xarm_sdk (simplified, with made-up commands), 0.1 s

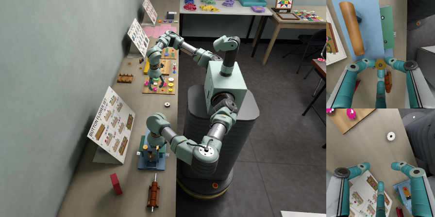R 443 -125 235, 1 -2 -100, -50 87 -2, 57, tips 0 -37 147, 31 18 147, -32 19 147. L 390 332 161, 4 -9 -100, -93 -37 -1, 22, tips 0 20 147, 12 -15 146, -15 -8 145. Base. Camera 311 928 1056, 5 -71 -70, -100 -7 0
right.set_servo_cartesian([443.0, -124.8, 235.5, -178.8, -0.3, -150.0])
right.set_gripper_position(343)
right.move_thumb(0.0, -36.6, 146.9)
right.move_index(31.5, 18.3, 147.0)
right.move_middle(-32.0, 18.7, 146.7)
left.set_servo_cartesian([390.4, 331.7, 161.4, -179.7, -5.4, -68.1])
left.set_gripper_position(132)
left.move_thumb(0.0, 20.2, 146.6)
left.move_index(12.4, -15.5, 146.3)
left.move_middle(-15.2, -7.9, 145.5)
base.move(0.0, 0.0, 0.0)

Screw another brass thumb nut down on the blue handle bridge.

right.set_servo_cartesian([443.1, -124.9, 235.5, -178.8, -0.2, -150.0])
right.set_gripper_position(346)
right.move_index(31.6, 18.4, 146.9)
right.move_middle(-31.8, 18.8, 146.8)
left.set_servo_cartesian([390.5, 330.6, 162.0, -179.6, -5.5, -68.2])
left.set_gripper_position(157)
left.move_thumb(0.0, 23.7, 146.6)
left.move_index(17.0, -15.3, 146.2)
left.move_middle(-16.7, -9.9, 144.4)
base.move(-0.2, 0.0, 0.0)
